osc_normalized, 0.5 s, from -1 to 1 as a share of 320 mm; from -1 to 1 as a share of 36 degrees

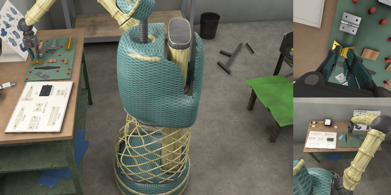R 793 -284 69, -1 0 -100, -99 -14 0, 20. Base. Camera -41 1354 1208, 4 -74 -67, -100 -5 0

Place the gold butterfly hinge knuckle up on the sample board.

[-0.001, -0.002, -0.071, -0.001, 0.003, 0.017, 0.65, 0.000, 0.000, 0.000]
